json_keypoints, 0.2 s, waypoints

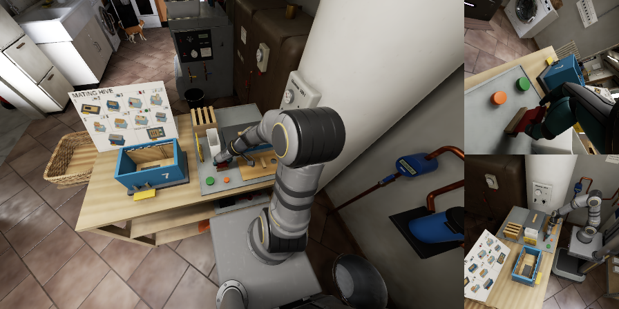R 393 92 85, 25 0 -97, 0 100 0, 28, tips 13 11 104, 13 68 105, 5 37 63. Base. Camera 10 141 695, 56 -14 -82, -24 -97 0
{"arm": {"points": [363.5, 91.9, 201.5, 393.5, 68.0, 85.2, 393.4, 116.0, 85.3], "thumb": [13.0, 11.5, 104.2], "index": [12.6, 67.6, 105.4], "middle": [5.3, 36.6, 63.1]}, "base": [0.0, 0.0, 0.000]}

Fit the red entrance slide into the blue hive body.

{"arm": {"points": [363.6, 91.8, 201.1, 393.6, 69.6, 84.9, 393.5, 114.0, 84.9], "thumb": [13.1, 15.0, 104.2], "index": [12.7, 64.2, 105.4], "middle": [5.2, 36.4, 62.5]}}
